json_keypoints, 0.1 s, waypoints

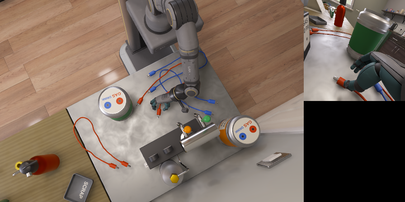R 436 -195 60, 28 -29 -92, -60 -80 6, 31, tips 13 17 104, 18 61 105, 3 61 105. Base. Camera 553 -296 1146, -15 8 -99, 46 89 0
{"arm": {"points": [401.6, -161.0, 169.8, 450.9, -175.1, 58.3, 420.2, -215.7, 61.5], "thumb": [12.7, 17.2, 104.0], "index": [17.7, 60.7, 105.1], "middle": [3.5, 60.9, 105.2]}, "base": [0.0, 0.0, 0.000]}

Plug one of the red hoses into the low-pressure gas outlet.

{"arm": {"points": [401.9, -156.3, 153.9, 451.0, -172.9, 42.8, 420.3, -212.8, 46.7], "thumb": [12.9, 17.1, 104.0], "index": [17.7, 60.8, 105.1], "middle": [3.5, 60.6, 105.0]}, "base": [0.5, 0.7, -0.001]}
